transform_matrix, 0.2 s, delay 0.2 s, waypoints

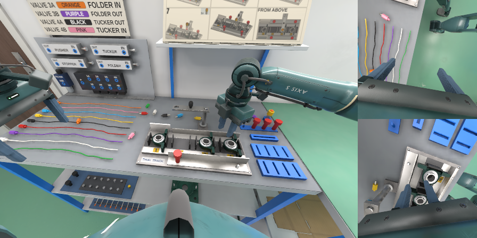R 433 -170 84, 0 1 -100, -90 -43 0, 34. L 316 326 188, 0 0 -100, -100 9 0, 110. Base. Head 0 41. Camera 113 0 415, 75 0 -66, 0 -100 0
right matrix: 0.431 -0.902 0.000 0.433 -0.902 -0.431 0.006 -0.170 -0.005 -0.002 -1.000 0.084; gripper: 0.034
left matrix: -0.094 -0.996 0.000 0.316 -0.996 0.094 -0.001 0.326 0.001 0.000 -1.000 0.188; gripper: 0.110
base: 0.000 0.000 0.000
head: 0.000 0.720

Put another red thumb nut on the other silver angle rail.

right matrix: 0.452 -0.892 0.001 0.479 -0.892 -0.452 0.002 -0.259 -0.001 -0.002 -1.000 0.079
left matrix: -0.099 -0.995 -0.001 0.316 -0.995 0.099 0.000 0.325 0.000 0.001 -1.000 0.188
head: -0.004 0.720
